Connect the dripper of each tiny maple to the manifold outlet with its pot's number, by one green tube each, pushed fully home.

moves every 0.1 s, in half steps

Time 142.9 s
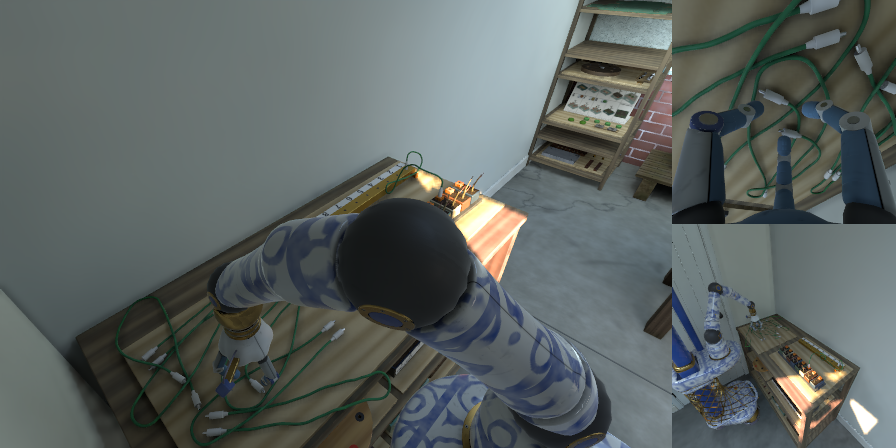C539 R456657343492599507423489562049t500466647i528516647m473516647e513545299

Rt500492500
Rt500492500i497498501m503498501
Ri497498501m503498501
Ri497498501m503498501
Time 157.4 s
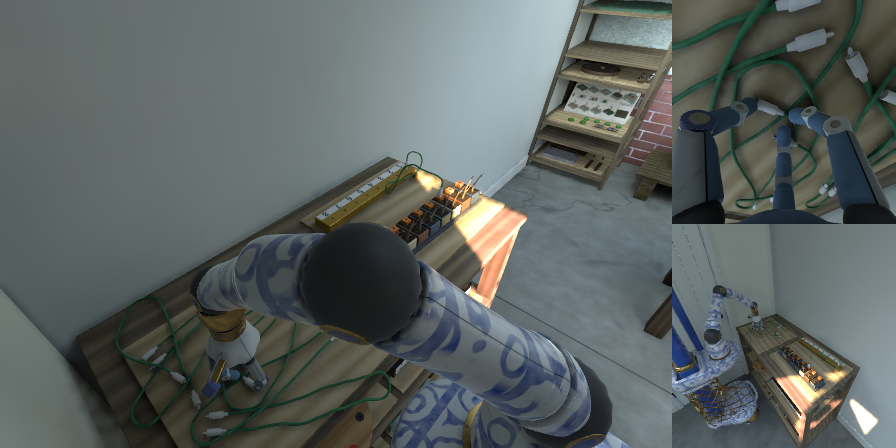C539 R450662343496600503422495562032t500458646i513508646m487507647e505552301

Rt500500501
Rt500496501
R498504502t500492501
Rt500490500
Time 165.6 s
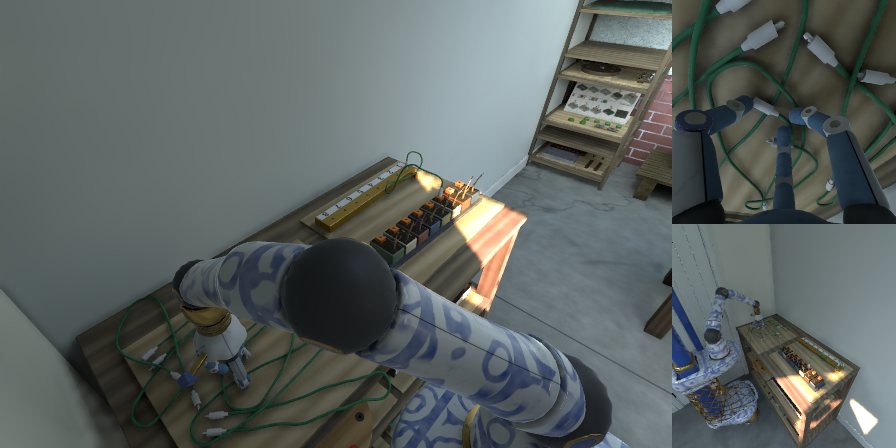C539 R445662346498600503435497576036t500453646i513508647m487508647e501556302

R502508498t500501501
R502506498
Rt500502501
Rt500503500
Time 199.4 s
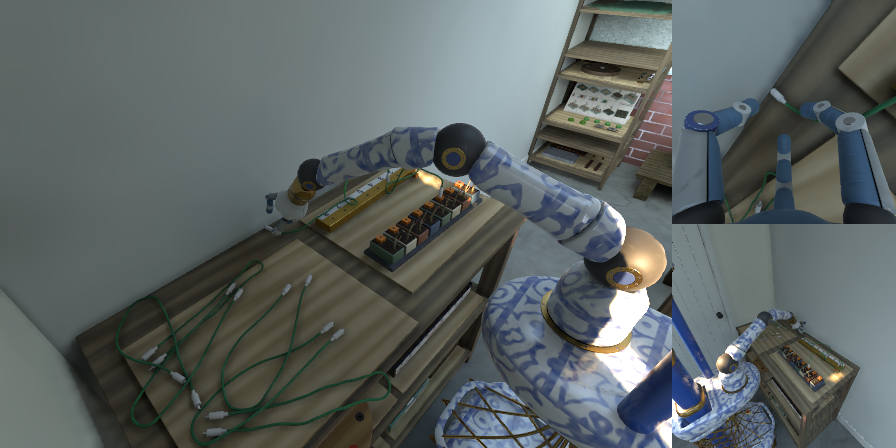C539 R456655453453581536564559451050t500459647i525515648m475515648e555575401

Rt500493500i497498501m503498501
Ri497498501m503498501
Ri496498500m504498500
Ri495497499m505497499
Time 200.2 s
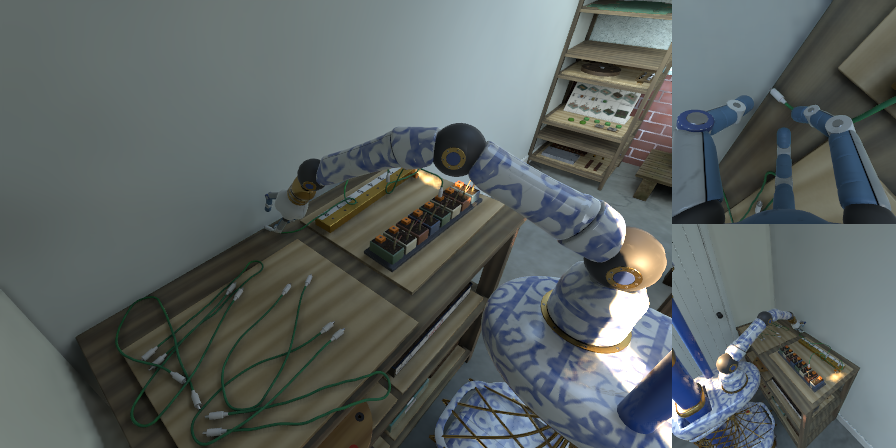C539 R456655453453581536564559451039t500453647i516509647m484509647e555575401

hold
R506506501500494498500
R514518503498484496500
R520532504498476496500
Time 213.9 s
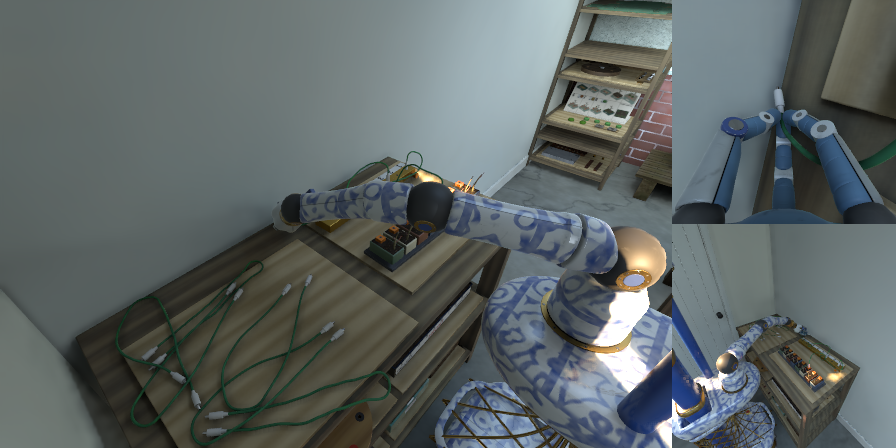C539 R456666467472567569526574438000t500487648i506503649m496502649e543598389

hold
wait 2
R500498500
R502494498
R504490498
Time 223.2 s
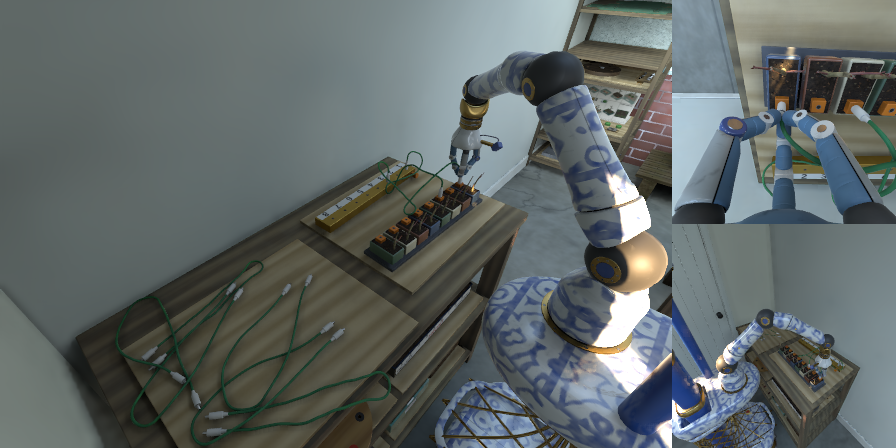C539 R593643495501600501404501473000t500488647i506503648m496502648e597551419

R500536496i487493493m512493493
Rt500510496i486492493m513492492
Rt500511496i485492492m514491491
Rt500512495i484491491m515491490
Ri483490490m516490489
R500532496t500513494i482490489m517489488
R500512496
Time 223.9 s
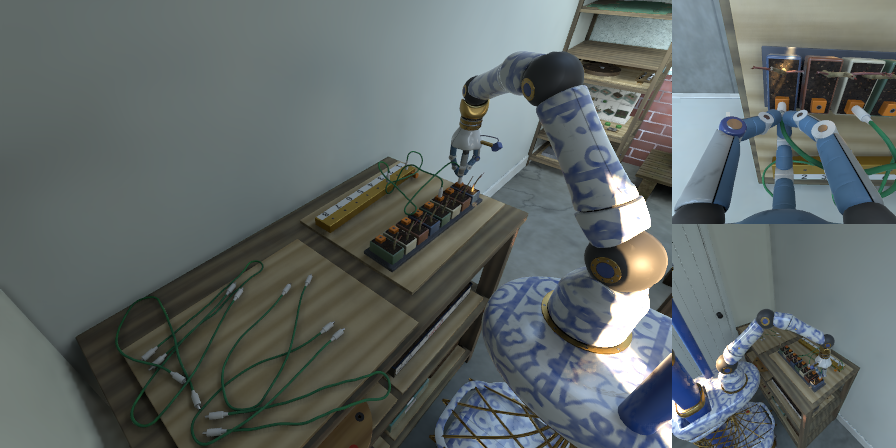C539 R593643495501600501404501473000t500488647i506503648m496503648e597551419

R500492496
R502490498t500511496i484491492m515491491
R500494498t500509496i486493493m513493492
R500496498t500511495i485492492m514492491
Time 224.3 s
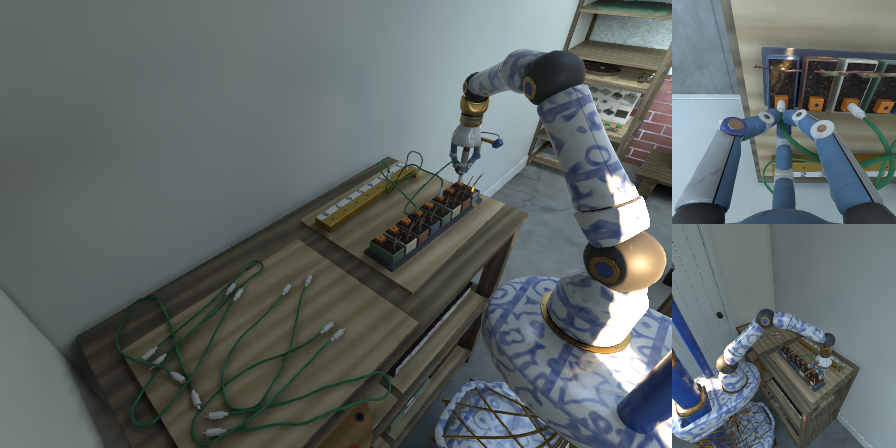C539 R593641495501600500404501473001t500487648i507502648m496502649e597551419

Ri483492491m515491490
Rt500513494i482491490m516491489
Ri481491489m518490488
Rt500514493i481491488
R500502498t500506496i490496493m508496493
R500504498t500492498i508506497m490506497
Rt500482499i520513498m477513498
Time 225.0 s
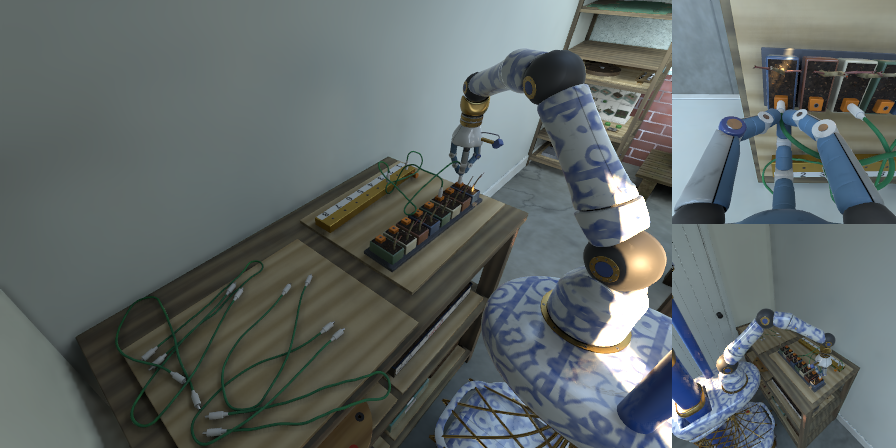C539 R593642495500600500404500473002t500486646i507503647m495503647e598550419

R500500500t500480500i522514499m475514499
R500496500t500488500m482510500
R500490500i507504500m493504500
R500470500
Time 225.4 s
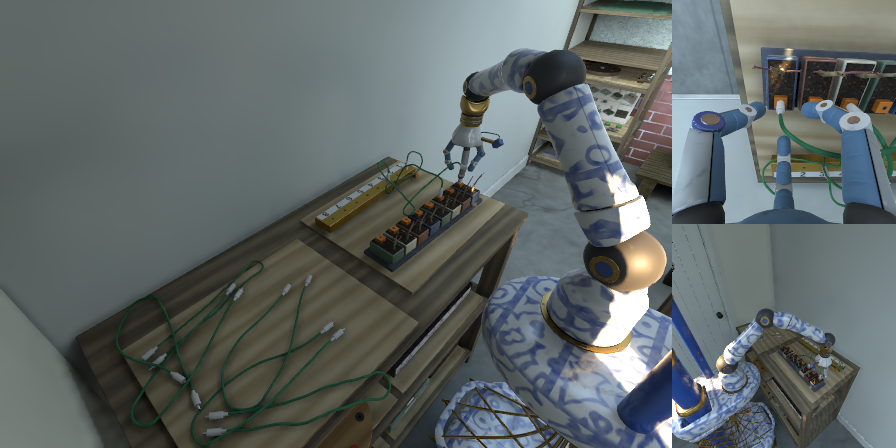C539 R593641495500600500404500473048t500468646i528516646m472516646e598550418

R500448500
R494422495500498500500
R481404484500494500500
R452418460498484500500
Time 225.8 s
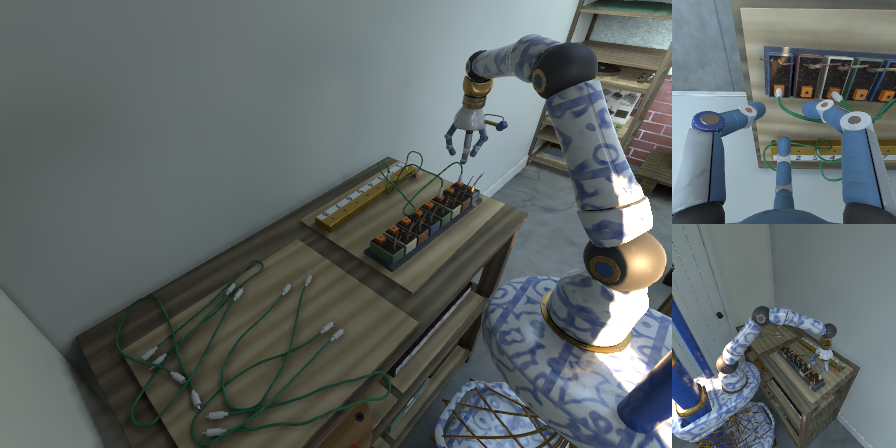C539 R591625494500600500404500471048t500468646i528516646m472516646e599546414

R425446438496476500500
R407474426496472500500e478474448
R401488422496472500500
R401498422496470500500
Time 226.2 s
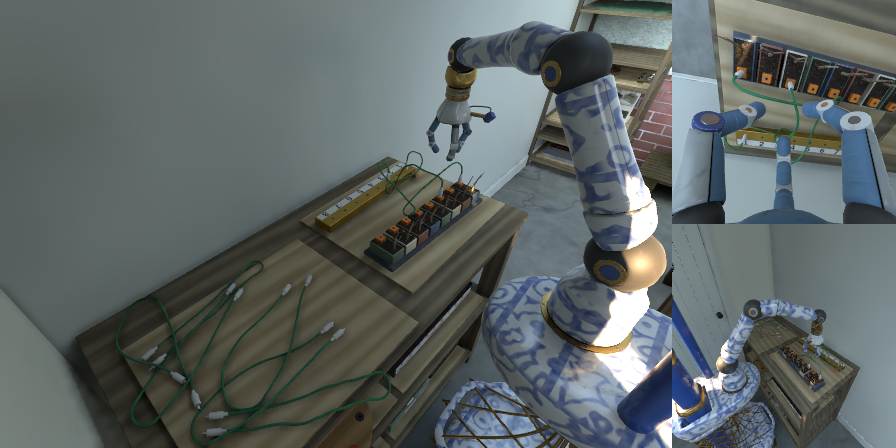C539 R573618479500600499412500453048t500468646i528516646m472516646e596540403

R403500422496470502500
R401500420496470502500
R401500420496470502500
R401500422496470502500
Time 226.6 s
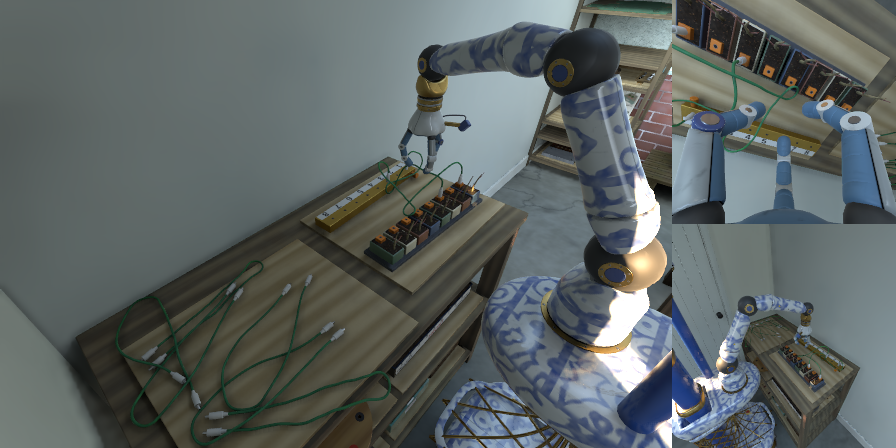C539 R552618462500600497424498435048t500468646i528516646m472516646e592538396

R403500422496472502500
R401500422496470502500
R401500422496470502500
R401500422496470502500
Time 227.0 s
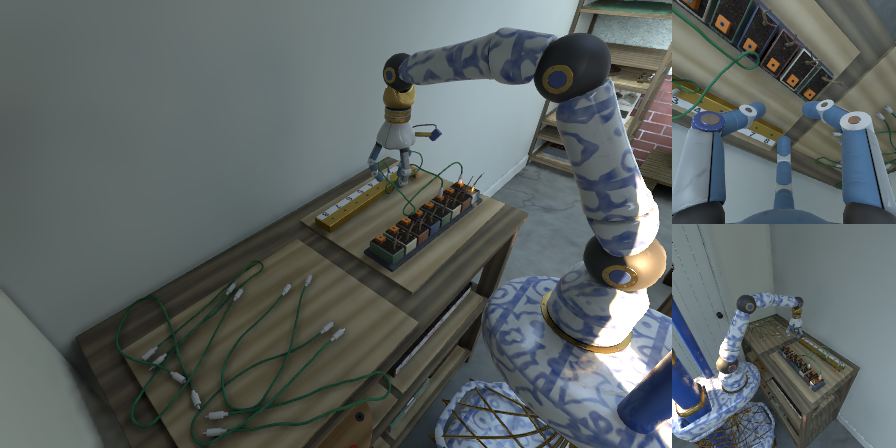C539 R533618448500600495438496422048t500468646i528516646m472516646e587539392

R403502422496470502500e456516482
R401508420498470502500
R403516422498472504500
R407532426496472504500
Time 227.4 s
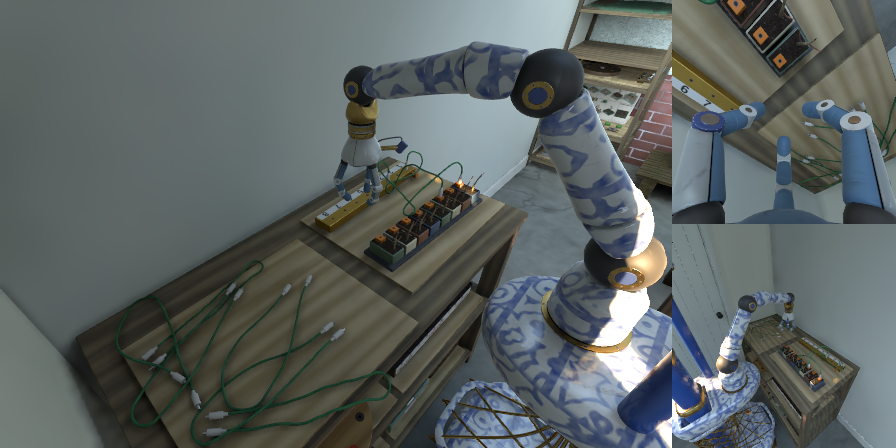C539 R510619429500600493459494409048t500468646i528516646m472516646e577543388

R410548429496474504500
R416568435498476504500
R425582440498478504500
R433592445498480504500
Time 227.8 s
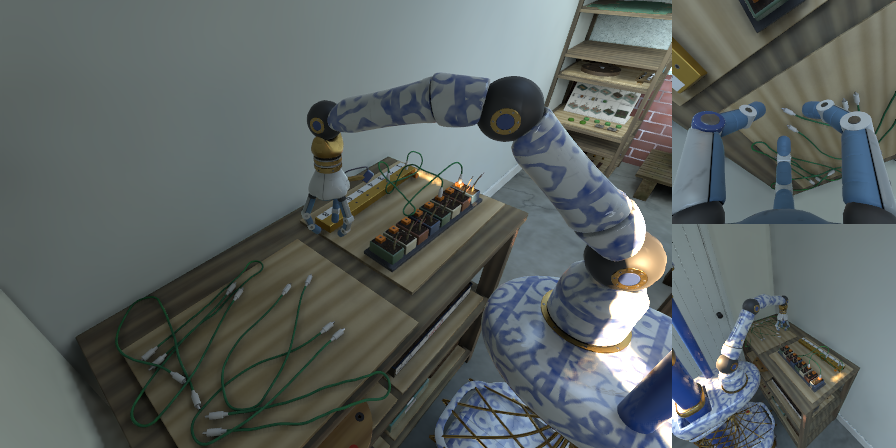C539 R492633414500600491476491403048t500468646i528516646m472516646e565553387

R438598451498482504500
R442594455498482504500
R451584462498484502500
R463562471498488502500
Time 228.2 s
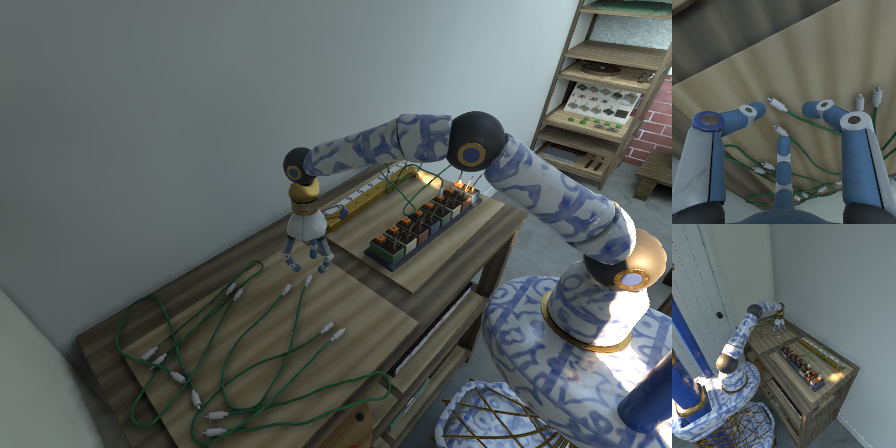C539 R480652404500599490489490401048t500468646i528516646m472516646e554566387

R477540484
R489518493500498502500
hold
hold
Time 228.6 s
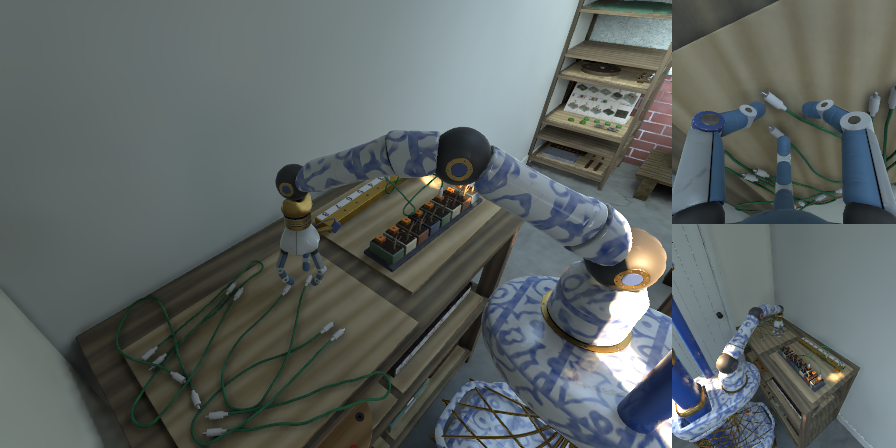C539 R477658402500599489492489401048t500468646i528516646m472516646e551570386

hold
hold
Rt500492501i497498501m503498501
Rt500491501
Rt500492500
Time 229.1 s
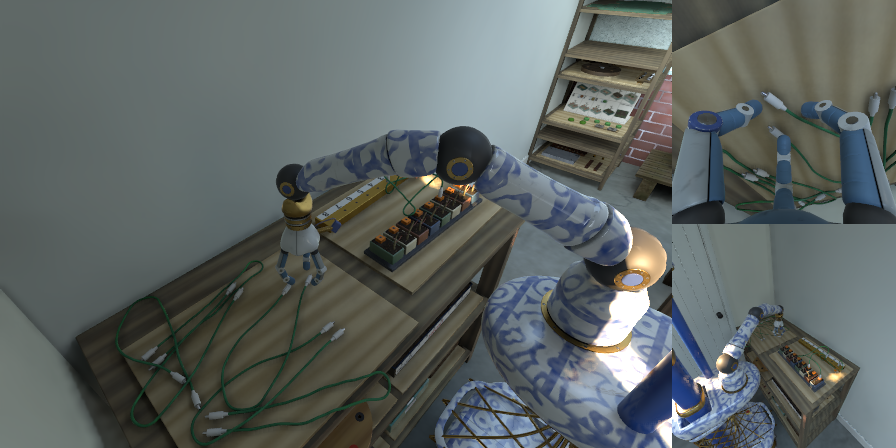C539 R477657402500599489492489401049t500463647i527515647m473515647e551570386

Rt500493500i497498501m503498501
Rt500494500i497498501m503499501
Ri497499501m503499501
Ri496498501m504498500
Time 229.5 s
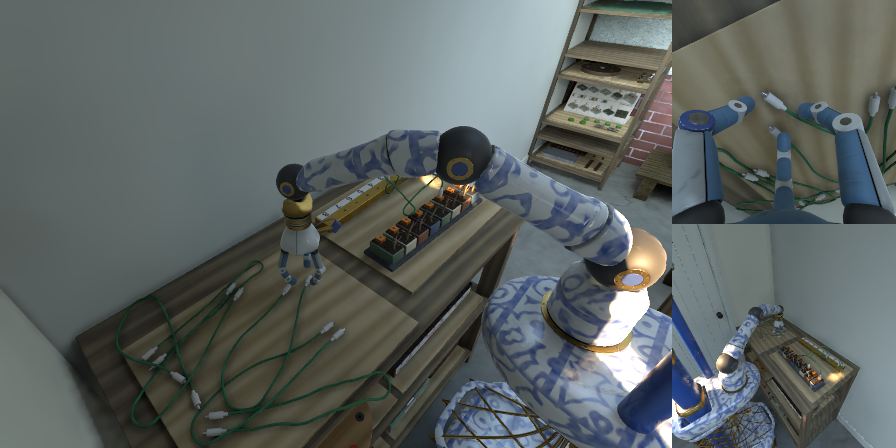C539 R477657402500599489492489401050t500454647i523513648m477513648e551570386

Ri496498500m505497500
Ri495497499m505497499
Ri494497499m505497499
Ri495497499m505497499
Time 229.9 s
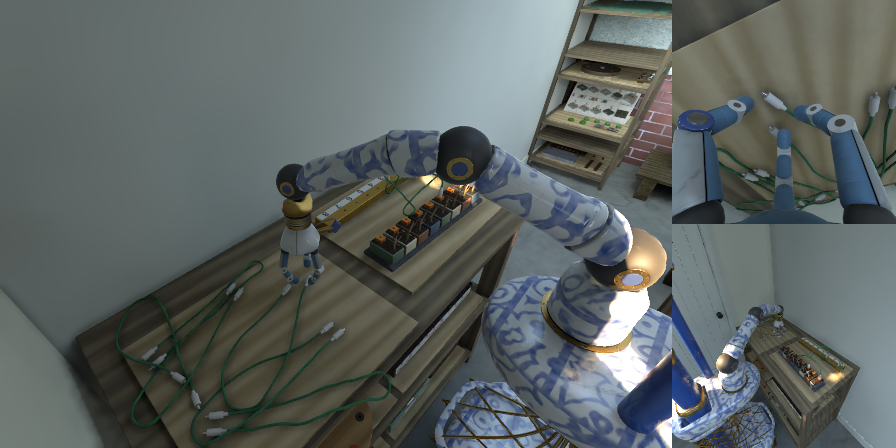C539 R477657402500599489492489401043t500454647i519511648m482511648e551570386

Ri495497499m504497499
Rm503498499
hold
hold
hold
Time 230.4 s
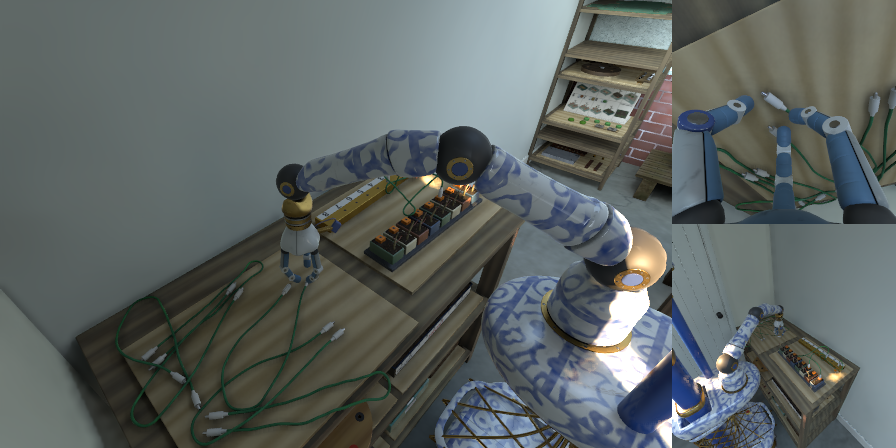C539 R477657402500599489492489401035t500454647i513507647m486508647e551570386

hold
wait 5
R499506494504512500500
R499512488508526499500
R499514484510530499500
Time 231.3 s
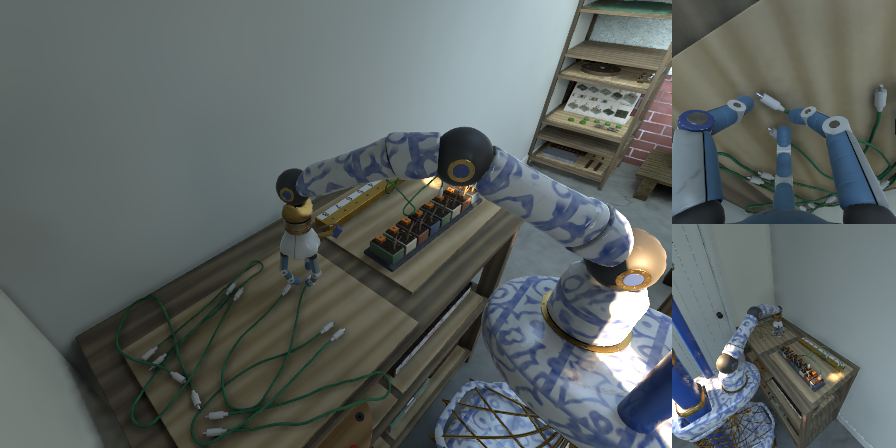C539 R477659400499600493480493402035t500453647i513507647m486508647e551570384

R501514486510526499500e497494466
R501512494506516499500
R500510498
R500508502
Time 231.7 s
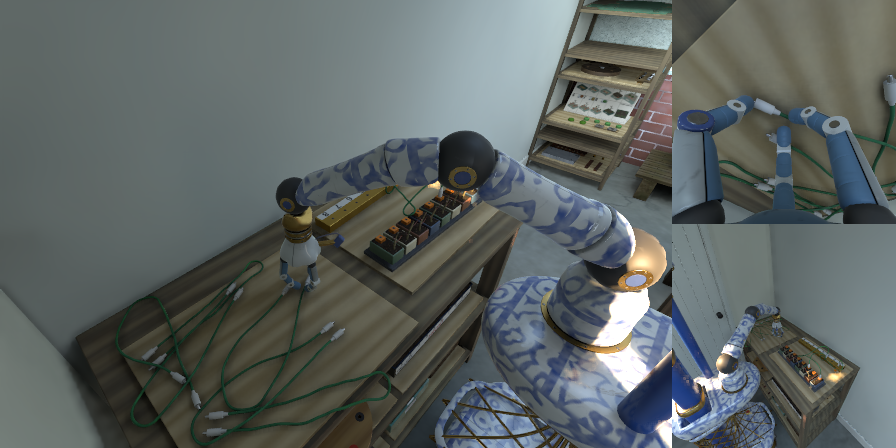C539 R476662399499600496471496404035t500453647i513507647m486508647e550569380

R500506502
R502504504t500499499
R502504504
Rt500499499
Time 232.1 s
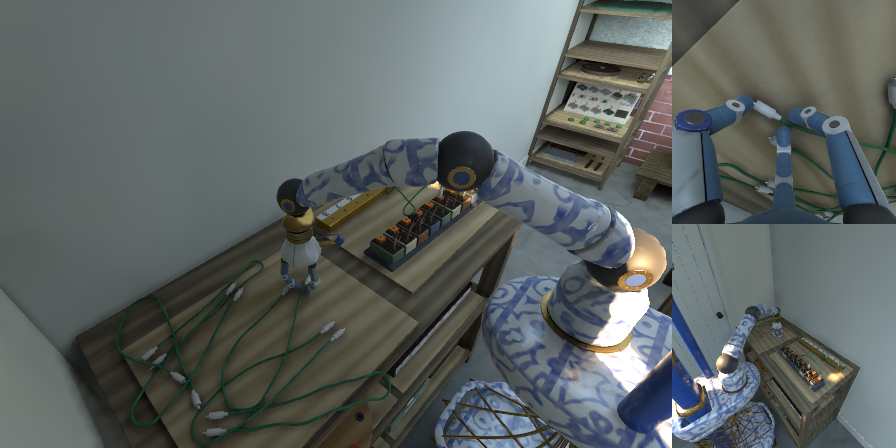C539 R477663400499600497471496404035t500453646i513507647m486508647e550570380

R500502502
R500502502
Rt500501501
Rt500503502
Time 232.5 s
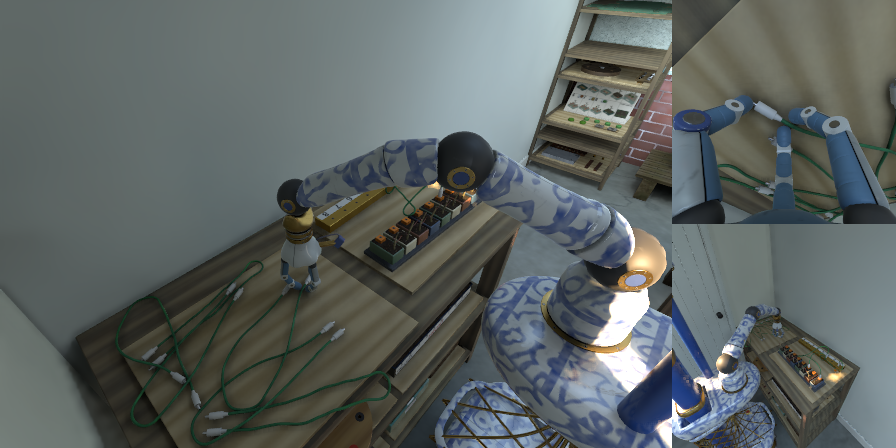C539 R477663400499600497471496404036t500452646i513507647m486508647e550570381

hold
Rt500504501
hold
Rt500503499
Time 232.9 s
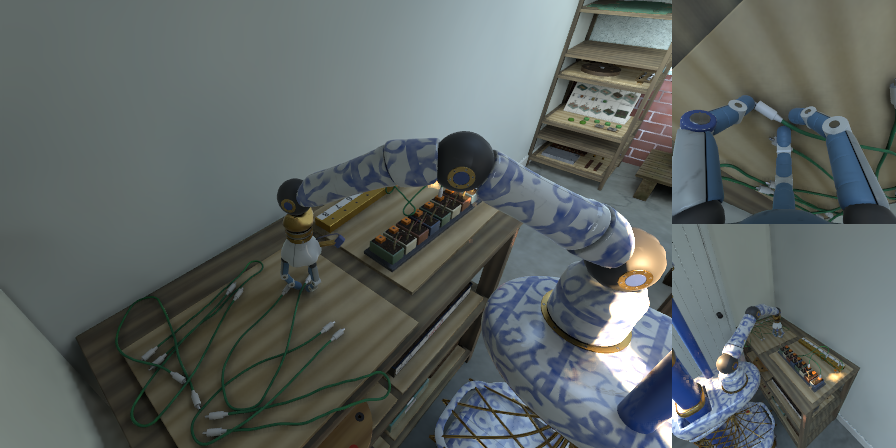C539 R477663400499600497471497404035t500454648i513507647m486508647e550570381

R500502498t500501498
R500504496t500500497
R500504496t500499497
hold
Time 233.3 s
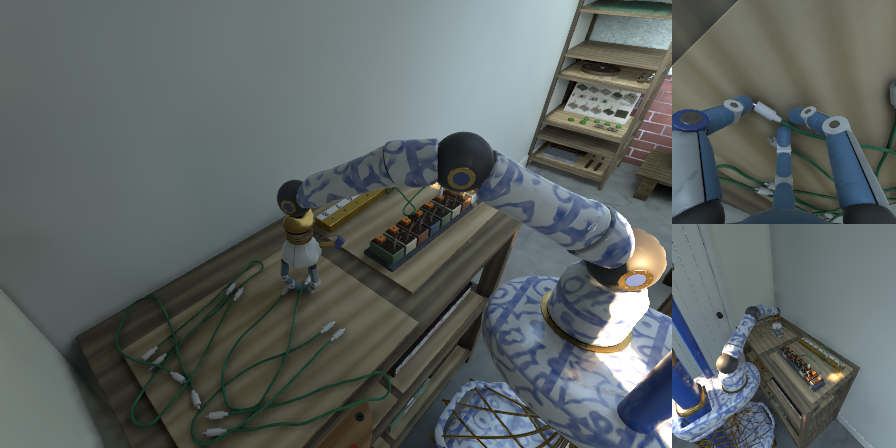C539 R477663400499600497471497404036t500452644i513507647m486508647e550570380

R500502498t500501501
Rt500503503
hold
hold
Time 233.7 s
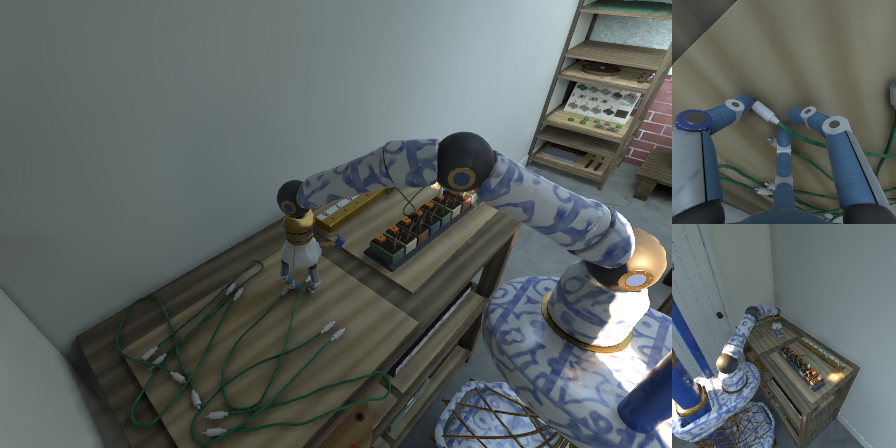C539 R477663400499600497471497404036t500452647i513507647m486508647e550570380

hold
hold
hold
hold
Ri494497500m507496500
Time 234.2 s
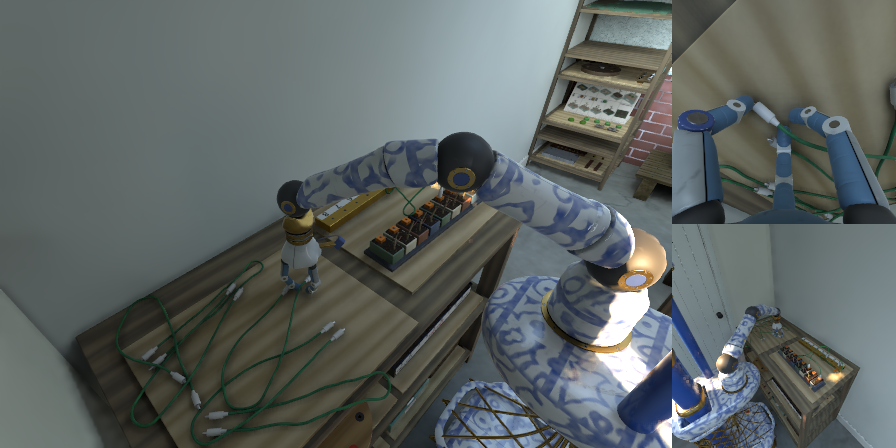C539 R477663400499600497471497404035t500453647i513507647m487508647e550570380

hold
hold
hold
hold
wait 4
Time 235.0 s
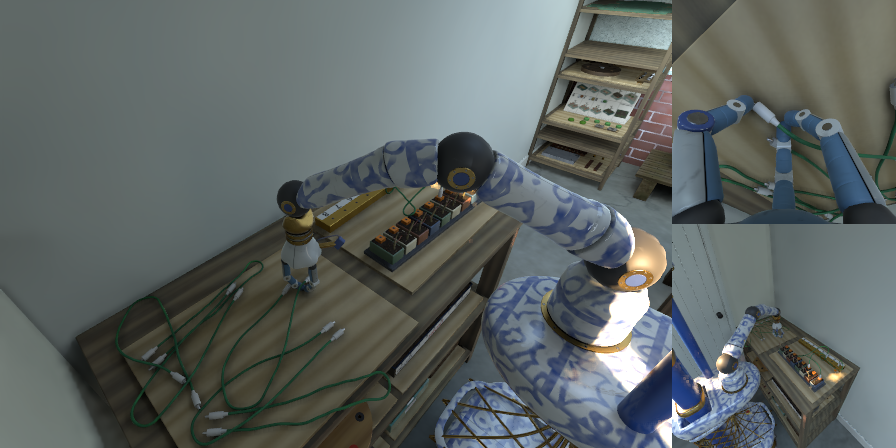C539 R477663400499600497471497404026t500453647i508505647m493504647e550570380

R500498496520500494500
R499494492541500488500
R497494488559500483500
R495496490569500480500
